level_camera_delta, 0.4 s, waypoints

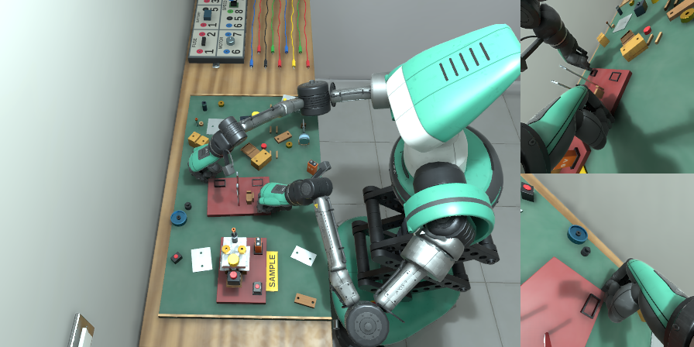R -162 1130 757, 8 100 5, -99 9 -7, 0, tips 21 44 80, 17 50 125, 6 43 74, -10 40 66, -22 39 59. L 26 1130 655, -12 99 -10, 85 5 -52, 0, tips 21 -44 80, 18 -41 122, 6 -43 75, -10 -40 66, -22 -39 59. Base. Camera 1157, 0 82 57, 100 0 0

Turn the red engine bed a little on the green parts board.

R501500502500500500500t501500500i501496499m500500500r500500500l501499501 L497499497500500500500t500500499i498491503m500500500r500500500l500500500 B500500500
